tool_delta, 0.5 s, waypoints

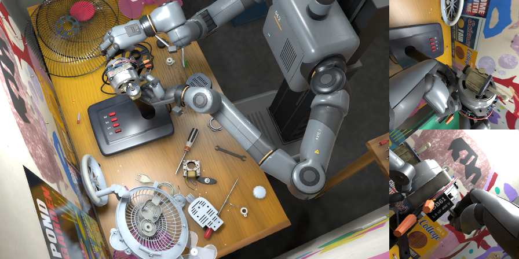R -219 993 639, -63 77 -11, -65 -61 -45, 0, tips 15 44 121, 24 50 124, 6 49 121, -14 43 56. L -133 1011 571, -78 -27 56, 39 -92 9, 6, tips 18 -30 108, 25 -62 109, 6 -44 67, -13 -40 61. Base. Camera 1384, 3 93 38, 100 -4 0

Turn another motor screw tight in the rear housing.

R501501498500500500501t506529484i499482491m500492495r500499500 L499501499505505489498t500499500i500500500m500501507r500500505 B500500500
